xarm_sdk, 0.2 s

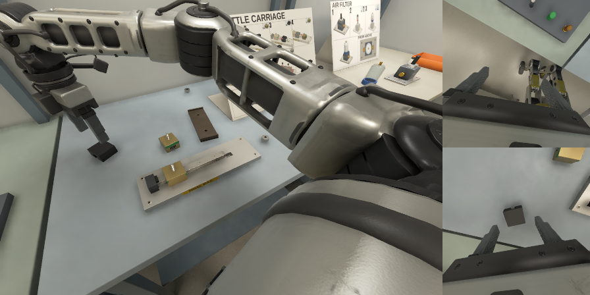R 549 -54 78, 0 0 -100, -96 -27 0, 76. L 271 330 155, 1 1 -100, 0 -100 -1, 110. Base. Head -44 45. Camera 99 -56 345, 51 -49 -71, -69 -72 0
right.set_servo_cartesian([548.9, -53.8, 78.5, 179.9, 0.1, -74.2])
right.set_gripper_position(586)
left.set_servo_cartesian([270.6, 330.5, 155.0, -179.4, -0.4, 0.0])
left.set_gripper_position(850)
base.move(0.0, 0.0, 0.0)
head.move(-44.0, 44.9)

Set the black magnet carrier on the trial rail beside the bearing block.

right.set_servo_cartesian([551.4, -52.7, 74.4, 180.3, -0.1, -74.3])
left.set_servo_cartesian([270.5, 330.1, 155.1, -179.5, -0.3, 0.0])
base.move(-0.1, 0.0, 0.0)
head.move(-43.9, 44.9)
